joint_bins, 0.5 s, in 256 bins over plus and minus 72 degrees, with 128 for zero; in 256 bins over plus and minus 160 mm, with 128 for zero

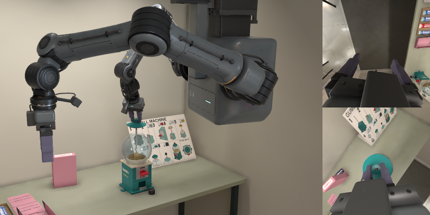R joints -1 124 -49 126 -57 -13 -125, 144 -634 363, -25 -43 -87, -86 50 0, 27. L joints 118 9 -125 70 -71 36 149, 595 109 493, 0 0 -100, 0 -100 0, 94. Torso joints 638. Base. Camera 626 1193 864, -31 -92 -23, -95 31 1

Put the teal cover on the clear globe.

125 124 130 126 127 125 129 0 128 128 128 128 128 128 128 255 128 128 128 128
